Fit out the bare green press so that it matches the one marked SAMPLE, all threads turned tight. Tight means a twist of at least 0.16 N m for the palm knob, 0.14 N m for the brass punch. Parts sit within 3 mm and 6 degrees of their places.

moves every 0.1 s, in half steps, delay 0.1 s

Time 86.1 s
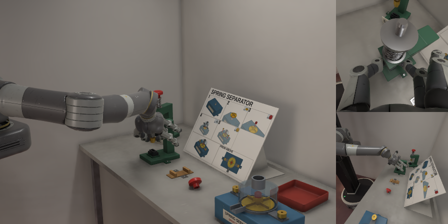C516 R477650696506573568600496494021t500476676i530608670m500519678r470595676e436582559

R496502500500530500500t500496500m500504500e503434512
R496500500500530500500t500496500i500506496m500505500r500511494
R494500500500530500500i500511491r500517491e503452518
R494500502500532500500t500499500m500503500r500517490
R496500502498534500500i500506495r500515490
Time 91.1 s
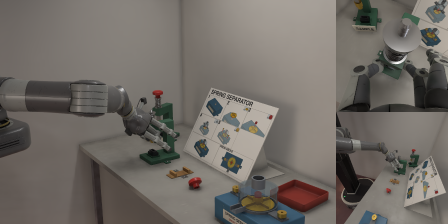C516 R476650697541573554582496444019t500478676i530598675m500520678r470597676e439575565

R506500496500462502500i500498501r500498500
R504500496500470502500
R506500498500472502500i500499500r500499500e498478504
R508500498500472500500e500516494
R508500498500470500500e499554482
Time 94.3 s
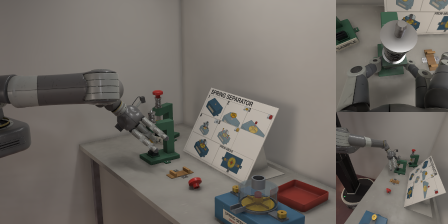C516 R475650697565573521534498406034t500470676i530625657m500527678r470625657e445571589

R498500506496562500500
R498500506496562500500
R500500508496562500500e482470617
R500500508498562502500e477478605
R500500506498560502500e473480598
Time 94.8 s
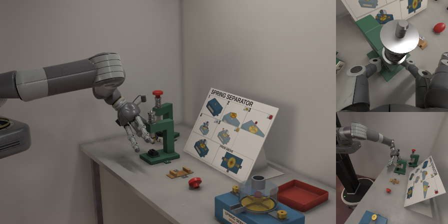C516 R475650698566573482476497403034t500470676i530625657m500527678r470625657e444564620

R500498506498558502500
R500498506498550500500e474496573
R500500504498540500500
R500502502500528502500
R500498502500518502500
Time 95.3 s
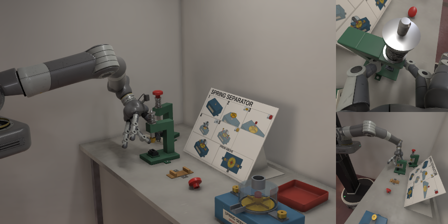C516 R475650699549573452432497427034t500470676i530625657m500527678r470625657e437561641

R500498500500508500500
hold
hold
hold
Rt500505500m500496500
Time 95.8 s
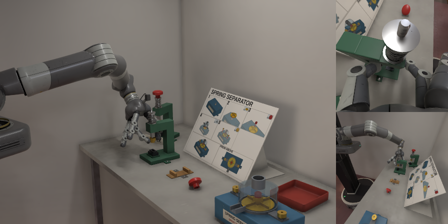C516 R475650699544573448426497432034t500470676i530625657m500527678r470625657e436561644

Rt500506500m500495500
Rt500506500m500495500
Rt500506500m500495500
R500500498500490500500t500506500m500495500
R498500498500478500500t500501500m500499500e513500471
R498500494500462500500t500503498i500499501m500495498r500499501
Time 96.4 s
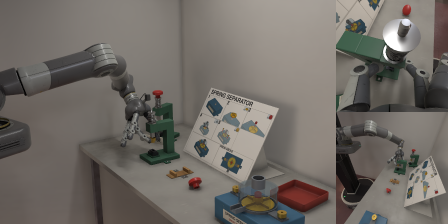C516 R475650699546573450429497430022t500477676i530625657m500522679r470625657e437561643

R498502494500450500500t500506497i500496503m500490496r500493506e527506433
R498502492500444500500t500509496i500492507m500488495
R498502492500440500500t500508497i500493506r500492506e529522406
R498500492500440500500t500508497i500492506r500492506e527528396
R498500492500440502500i500492506m500489497r500492506e520532393
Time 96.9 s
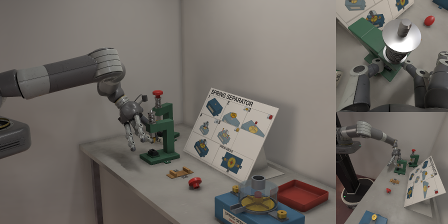C516 R475650698564573476468496405020t500478676i530619662m500520677r470618663e443563624

R500500492500440500500i500492505r500492505e514536387
R500502492502440500500i500492505r500492505
R502502492502438500500i500492505r500492505
R502500492502438500500i500492505m500489496r500492505e488528382
R504500492502440502500i500493504r500492504e482528383
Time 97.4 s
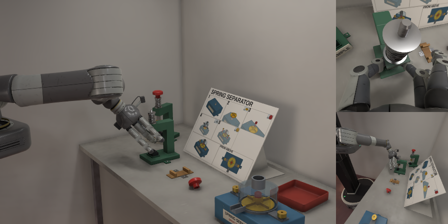C516 R475650697567573515526496403020t500477676i530606671m500520678r470606671e446571594

R504500492500440502500e476518391
R504502492500440500500e473504407
R506502494502442500500i500498501r500496502e472496421
R506502494502446502500
R506502494502452502500e480472459
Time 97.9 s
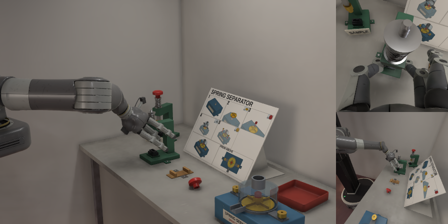C516 R476650697549573548574495432020t500478676i530599675m500520678r470597675e440574569

R506502496502456502500
R506500496500462502500
R506500496500470502500
R506500496500474502500
R506500496500474502500e498492498
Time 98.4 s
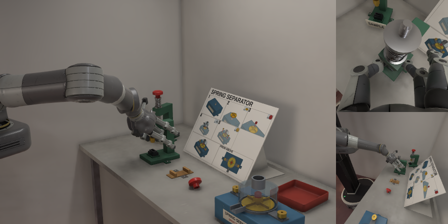C516 R476650697526573563594496466020t500478675i530598675m500520678r470594677e437563564

R508500498500472502500e501548484
R508500498500470502500e501582476
R506500498500472500500e499578480
R506500498500480500500
R504500498500488502500
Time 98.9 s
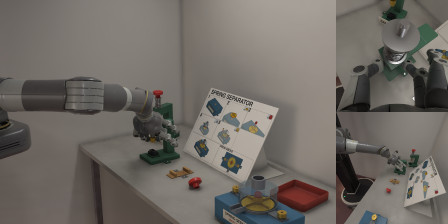C516 R476650696509573567600496492020t500477676i530598675m500520678r470594677e437574561

hold
hold
hold
R502500500500500500500t500504499m500494498
Rt500499500m500499500
R502500498500510500500t500498500m500502500
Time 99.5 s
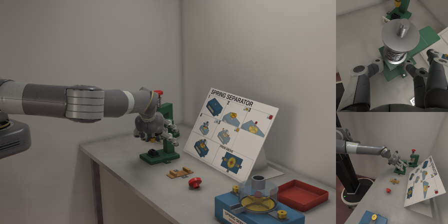C516 R477650696504573568600496498020t500477676i530598675m500520678r470594677e437578560

R500502498500522500500t500498500m500503500
R498502500500528500500t500497500m500504500
R496500500500528500500t500497500m500504500
R496500500500528500500t500497499m500503500
R494500500500528500500e501480510
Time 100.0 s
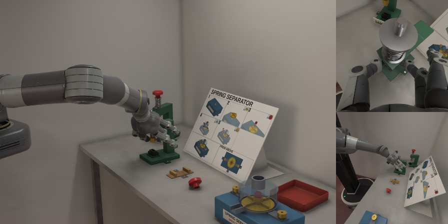C516 R477650696519573565597496476029t500472676i530598675m500525678r470594677e436565563

R494500502500530500500t500499500i500507496r500509496
R498500502500532500500i500515491m500501500r500517491e506534500
R498498502500534500500i500516490m500501500r500517490
R496500502500538500500i500515490r500515490
R496500504500544500500i500512491r500513490e515536527
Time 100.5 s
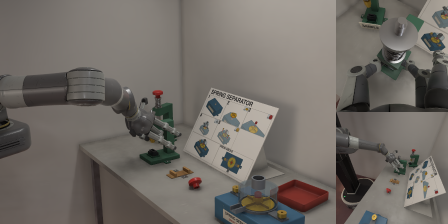C516 R476650696537573557585497448032t500471676i530613667m500526678r470610668e437566564

R496500504500550500500i500509492r500512491
R494500506498556500500i500506495e526514569
R496500506498560498500i500504497
R494502506498560498500i500505496r500502498e525496603
R496500506498562500500i500502498
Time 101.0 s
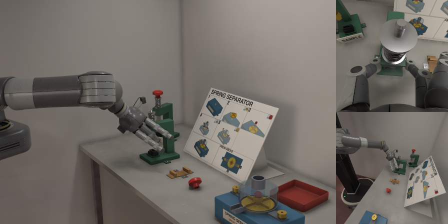C516 R476650697560573532549497413033t500471676i530623658m500527678r470624658e443572578

R498500506498562500500e514478621
R498502508496562500500i500500499
R498502508496562500500i500503497e498474622
R498502506496562500500e490476617
R498500506496562500500
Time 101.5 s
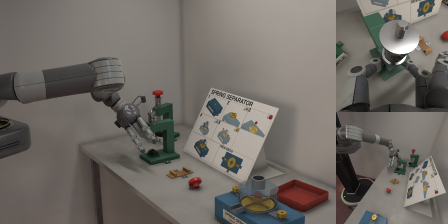C516 R475650698568573494493498400033t500471676i530621660m500527678r470625657e446567608

R500500506496562500500e476472609
R500498508498560500500
R500498506498558502500e472490586
R500498504498550502500
R500500504498540502500
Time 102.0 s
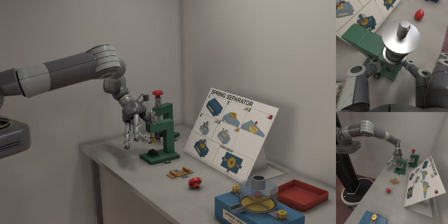C516 R475650699554573458441497419033t500471676i530623659m500527678r470625657e440561635

R502500504500528500500
R502500502500518500500
Re498508508
R500498500500502500500
hold
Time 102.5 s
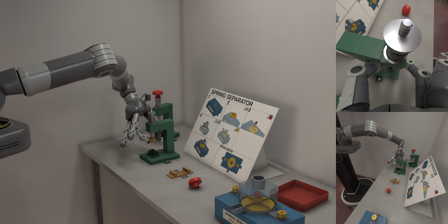C516 R476650699544573448426496432033t500471676i530623659m500527678r470625657e436561644

hold
Rt500504500i500502498m500496500
Rt500505500m500495500
Rt500505500
R500500500500498500500t500505500m500495500
R498500498500490500500t500505500m500495500
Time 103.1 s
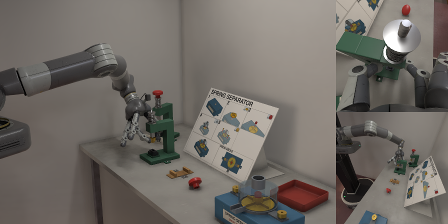C516 R476650699544573448426497432025t500475676i530622660m500523678r470625657e436561644

R498500496500478500500t500502500m500500499
R498500496500464500500t500502499i500502498m500496498r500499501e519500451
R498502494500450500500t500505498i500499500m500492497r500493506
R498502492500442500500t500508497i500495504m500487496e530510416
R498500492500440500500i500493505r500492506e529518406
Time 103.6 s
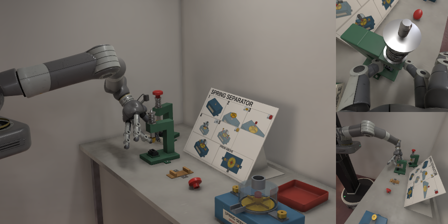C516 R475650699557573462448496415021t500477676i530620661m500521677r470623658e440561634

R498502492500440502500i500494504m500489497r500492506e525524401
R498502492500440502500i500496503r500492506e520532393
R500500492502440500500r500492505e514534387
R502502492502440500500i500502499r500492505e506534386
R502502492502440500500r500492505e498534382
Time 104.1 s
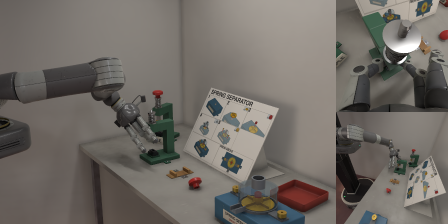C516 R475650698568573499503496400020t500477676i530608671m500520678r470611668e446568607

R502500492502440500500r500492505e490530380
R504500492502438500500i500499500r500492505e480524387
R504502492500438502500e476516391
R504500492500440502500i500498501r500496502e473506407
R506502494502444502500i500495503e472496419
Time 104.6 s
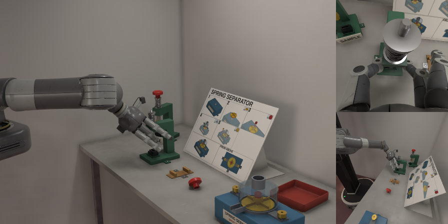C516 R475650697558573536557495418020t500477676i530607671m500520678r470599675e443574577

R506502494502448502500
R506502494502450502500
R506502496502454502500i500497501r500498500e487448483
R506500496502464502500
R506502496500472502500i500498501r500498501
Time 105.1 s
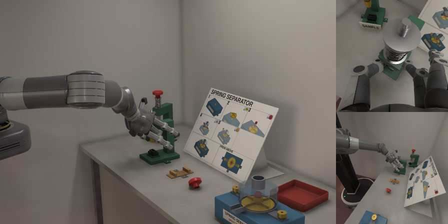C516 R476650697533573559589496455020t500477676i530602674m500520678r470596676e437567564

R506502496500474502500i500496502
R506500498500474500500e498494500
R508500498500474500500e499544480
R508500498500470502500e501576474
R506500498500472502500e501570482
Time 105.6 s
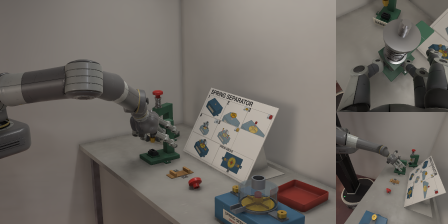C516 R476650696517573566598496480020t500477676i530597676m500520678r470595677e436563563

R506502498500480502500
R504500498500486500500
hold
R504500500500500502500
hold
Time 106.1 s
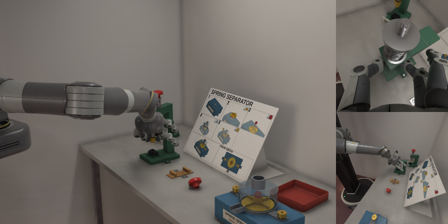C516 R477650696505573568600496498020t500477676i530597676m500520678r470595677e437575561

hold
R502500498500500500500t500504498i500499500m500494498
Rt500501500i500499500m500499500
R502500498500510500500t500499500i500501500m500501500
R500502500500522500500t500498500i500501500m500503500
R498502500498526500500t500497500m500504500
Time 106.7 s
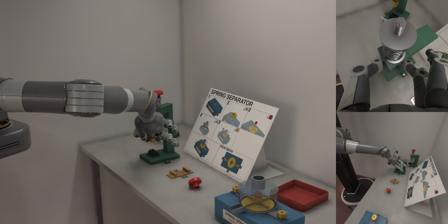C516 R477650696508573568600496492023t500475676i530597676m500521678r470595677e437574561

R498500500500526500500t500496500i500506497m500506500r500507496
R496500500500526500500t500496500i500515491r500517491e497442518
R494500500500526500500t500497499i500516490r500519489e499472510
R494500502500528500500t500499499i500515490r500518488
R496500500500530500500i500514489r500513490
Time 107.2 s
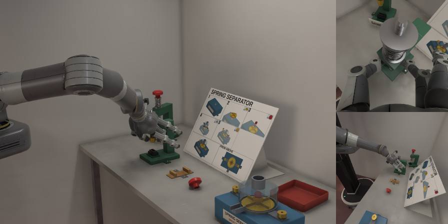C516 R476650696525573564595496468033t500470676i530611668m500527678r470611668e436558565

R498500502500532500500i500511491r500510492
R498500502500534500500r500507494
R496500504500540500500e513538513
R496500504498546500500i500502499e518534531
R496500504498552500500
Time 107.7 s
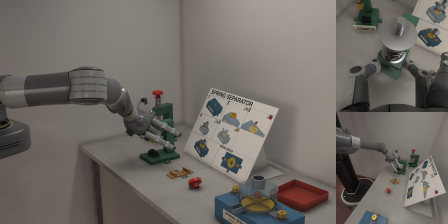C516 R476650696544573552578497438033t500470675i530624658m500527678r470624657e438567566

R494500506500558498500e526510577
R494500508500562498500e527502597
R494500508498562500500e524490611
R496500506496562500500e518482615
R496502506496562500500
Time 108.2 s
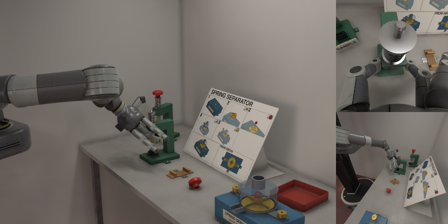C516 R476650697565573521533498406034t500470675i530625657m500527678r470624657e445569587

R498504506496562500500e500474624
R498502508496562500500
R498502506496562500500e484472617
R500498506498562500500
R500500506498562500500e475484599
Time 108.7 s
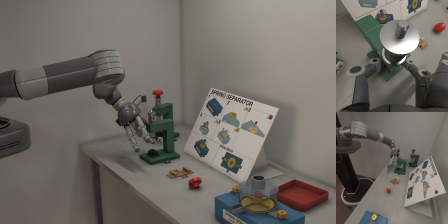C516 R475650698566573482476497403034t500470675i530625657m500527678r470624657e444562618

R500498508498560502500
R500500506498554502500
R500498504498546502500e475500565
R500500504498534502500
R500500502500522500500
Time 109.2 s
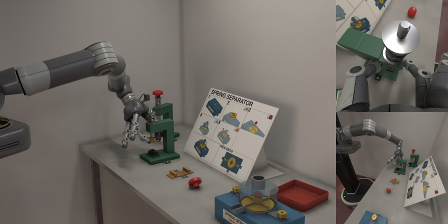C516 R476650699548573452432497427034t500470675i530625657m500527678r470624657e437559641

R500500500500512500500
hold
hold
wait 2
Rt500504500m500495500
hold
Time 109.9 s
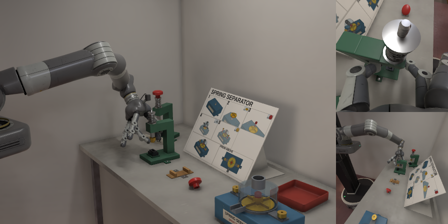C516 R476650699544573448426496432034t500470675i530625657m500527678r470624657e436560645

Rm500495500
Rt500504500m500495500
R500500500500490500500t500504500m500495500
R498500498500478500500m500495500e513500473
R498500496500462500500t500499500m500498499
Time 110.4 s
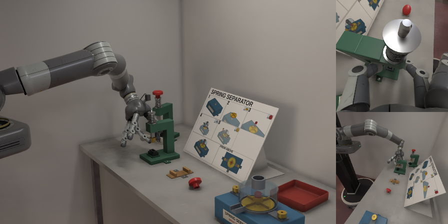C516 R476650699546573449429496430023t500475675i530625657m500521679r470624657e436559644

R498500494500450500500t500502499i500498501m500493497r500498502e526502431
R498500492500444500500t500505498i500495505m500489496r500493506
R500500492500440500500t500507498i500493506m500487496r500493506e529516406
R500500494502440500500t500507498i500492506m500489496r500492506e527524400
R500500494502440500500t500507498i500492506m500489496r500492506
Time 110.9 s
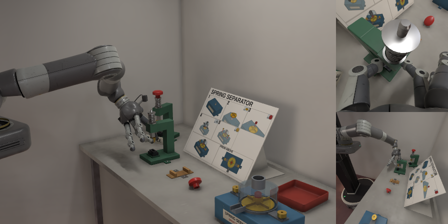C516 R475650698564573476469496405021t500476675i530620661m500519678r470619661e443561625

R500500494500440500500i500492506r500492506e514528391
R500500492500440500500i500492505r500492505
R502500492502440500500i500492505r500492505e500532380
R502500494502440502500i500492505r500492505e492532382
R504500494502438502500i500492505r500492505
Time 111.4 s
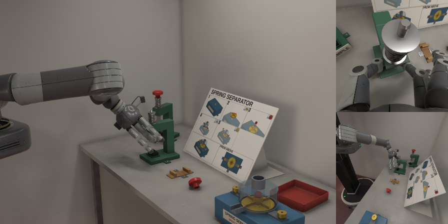C516 R475650697567573514525496403021t500476675i530607670m500519678r470608670e446568595

R504500494502438500500i500492504r500492504
R504500494502442500500e473508405
R504502494502444502500
R504500494502448502500i500496501r500496501e477486441
R506500496500452502500e482474459
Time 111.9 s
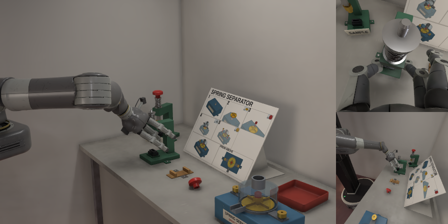C516 R476650697549573548573495432021t500476675i530598675m500520678r470598675e440571569

R504502496500456502500
R504502496502466502500e490442503
R504500498502474502500
R504500498500476502500e495448516
R506500496500476502500e497470512
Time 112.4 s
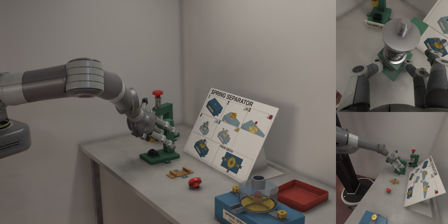C516 R476650696528573563593495464021t500476675i530594676m500520678r470594676e437559566

R506500498500476502500e500510492
R506500498500474502500e503560474
R506500498500472502500
R506500498500476502500
R504500500500482500500
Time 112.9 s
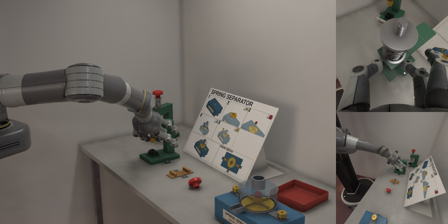C516 R477650696511573567599496488021t500476676i530594676m500519678r470594676e437566563

R502500498500490500500
R502500498
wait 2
Rt500505499m500493498
Rt500501500m500498500
R500500498500510500500t500499500m500501500
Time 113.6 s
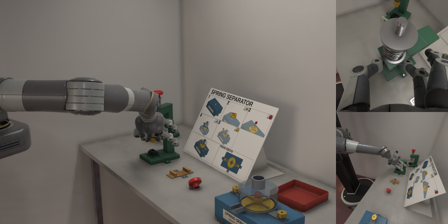C516 R477650696505573568600496497021t500476676i530594676m500519678r470594676e437573561

R500500500500520500500t500498500m500502500
R498500500500524500500t500497500m500504500
R496500500500524500500t500496500m500505500
R496500500500522500500i500504498m500505500r500504498e497436528
R496500500500522500500e499464522
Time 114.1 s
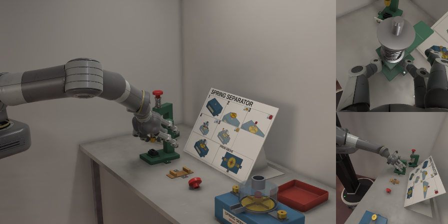C516 R477650696516573566598496480028t500472676i530594676m500523678r470594676e436558566

R496500500498522500500t500500499i500514493r500514493
R494500502500526500500t500501500i500521488m500501500r500521488
R496500502500530500500t500501500i500520488m500501500r500520488
R498500502500532500500i500513491r500513491
R498500504500534500500i500509493r500509493
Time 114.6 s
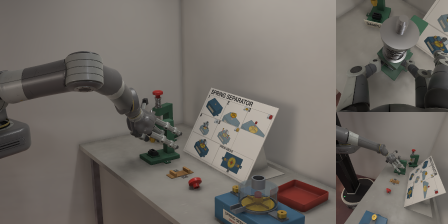C516 R476650696531573560591497458033t500471676i530615665m500526678r470615665e437557567

R496500504500544500500i500506495r500506495e515542515
R494500504500552500500
R494500504500556498500i500502498r500502498e525524559
R496500506498558498500
R494500508498562500500e525498601
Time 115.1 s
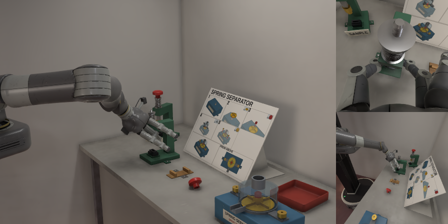C516 R476650696554573543565497424033t500471676i530624658m500527678r470624658e441567574

R494502508498562500500
R496502506498562498500
R498500506496562500500e504476622
R498502506496562500500
R498502506496562500500
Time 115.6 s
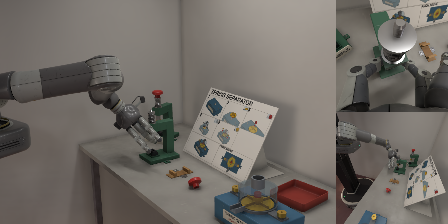C516 R476650697568573507512498401033t500471676i530625657m500527678r470624657e446564602

R498500506496562500500e480476615
R500498508498562502500
R500500508498562502500e473490598
R500498506498560502500e473498590
R500500504498552502500
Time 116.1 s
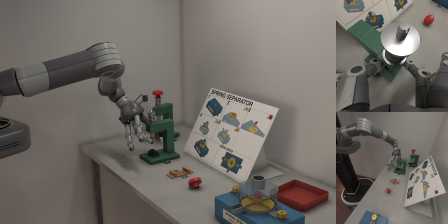C516 R476650698560573468455498411033t500471676i530625657m500527678r470624657e440558631

R502500504498542500500
R500500502498528500500
R500500502500518500500
hold
R500500500
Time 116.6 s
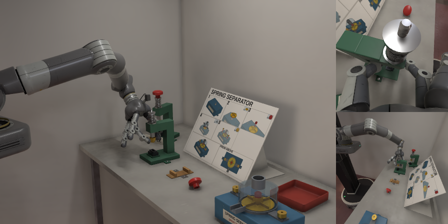C516 R476650699545573449427497432033t500471676i530625657m500527678r470624657e435558645

Re504508496
hold
hold
Rt500504500m500496500
Rt500505500m500495500
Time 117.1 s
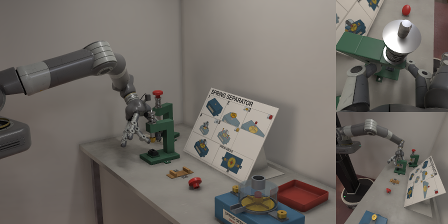C516 R476650699545573448427497432033t500471676i530625657m500527678r470624657e435559645

Rt500505500m500495500
Rt500505500m500495500
R500500498500490500500t500505500m500494500
R498500498500478500500t500501500m500498500
R498500496500464500500t500503499i500498502m500494498r500498502
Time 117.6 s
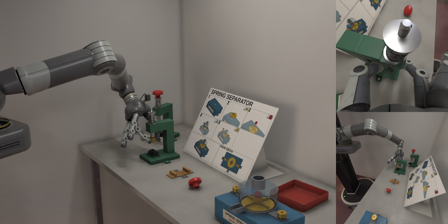C516 R476650699547573451430497428022t500477676i530625657m500522679r470624657e436559644

R498500494500450500500t500506498i500493506m500490496r500494505e527498433
R498500492500442500500t500508497i500493506m500487495r500493506
R498500492500440502500i500492506r500492506e529512406
R498500492500440502500t500509497i500492506m500488496r500492506e527522400
R498500492502440500500i500492506r500492506e521522397
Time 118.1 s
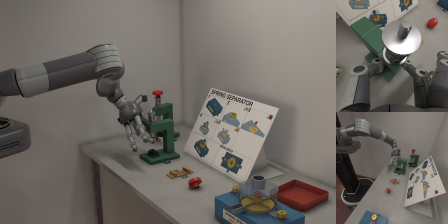C516 R476650698565573480474496403020t500477676i530616664m500520678r470616663e442559626

R498500492502440500500i500492505r500492505e514522393
R500500492500440500500i500492505r500492505e510530383
R500500492500440500500i500492505r500492505e502530382
R500500492502440500500i500492505r500492505e494526378
R502500492502438502500i500492504r500492504e484520383
